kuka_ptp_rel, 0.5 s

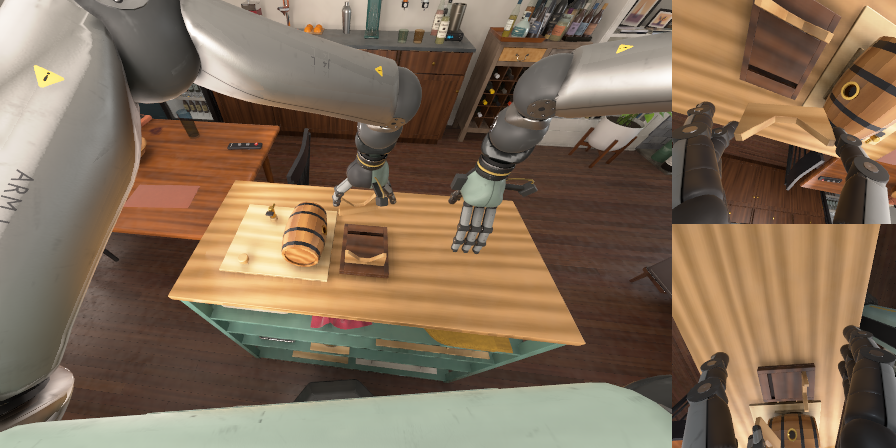R joints -37 135 32 116 -61 25 -22, 479 -323 174, 0 0 -100, -99 17 0, 126, tips 0 -75 145, 23 74 147, 0 74 147, -23 74 147. L joints 122 -11 -120 80 -61 23 100, 571 -97 174, 24 3 -97, -15 99 0, 104, tips 0 64 146, 23 -83 143, 0 -58 147, -23 -82 144. Torso joints 754. Base. Camera 132 -7 606, 64 -4 -77, -6 -100 0

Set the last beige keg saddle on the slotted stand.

R: PTP_REL {A1 -0.08, A2 -0.01, A3 -0.01, A4 0.06, A5 0.06, A6 -0.11, A7 0.06}
L: PTP_REL {A1 -10.03, A2 -0.89, A3 -0.68, A4 -1.64, A5 4.22, A6 -8.85, A7 -15.50}
L: GRIP(89.3)
SET_torso({t1 0.9})
